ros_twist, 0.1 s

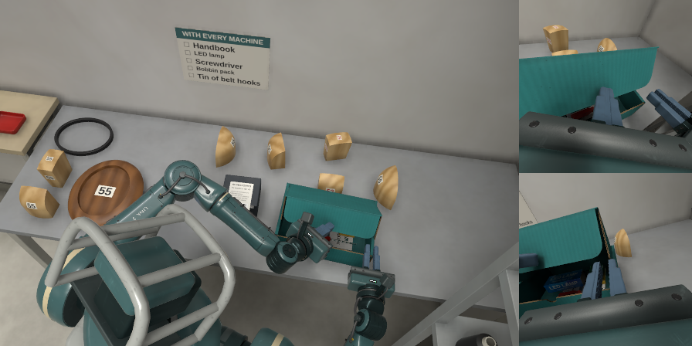R 498 -332 964, 96 25 -12, 25 -97 -1, 12. L 492 -204 997, 85 -32 -42, -34 -94 1, 0. Base. Camera -63 -254 1964, 53 25 -81, 45 -89 2

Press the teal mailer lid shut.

right_twist: {linear: {x: 0.050, y: 0.056, z: 0.190}, angular: {x: -0.18, y: 0.63, z: -0.01}}
right_gripper: {position: 0.012}
left_twist: {linear: {x: 0.000, y: 0.000, z: 0.000}, angular: {x: 0.00, y: 0.00, z: 0.00}}
left_gripper: {position: 0.000}
cmd_vel: {linear: {x: 0.000, y: 0.000}, angular: {z: 0.00}}
